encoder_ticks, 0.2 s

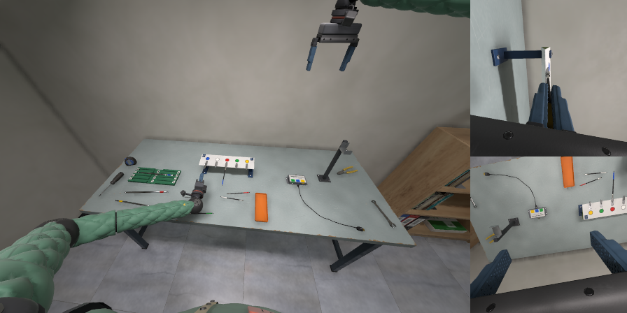R joints 124 47 -108 92 -67 97 -136, 800 -297 742, 0 0 -100, 0 100 0, 110. L joints 37 46 -81 97 -57 -62 14, 799 245 120, 100 2 2, -1 -24 97, 5. Torso joints 914. Camera 149 3 880, 74 3 -67, 4 -100 0
3464,2578,824,3098,1287,3152,496,110,2467,2567,1129,3151,1399,1344,2204,5,914

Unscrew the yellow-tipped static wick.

3464,2578,824,3098,1287,3152,495,110,2420,2563,1200,3162,1420,1383,2502,0,914
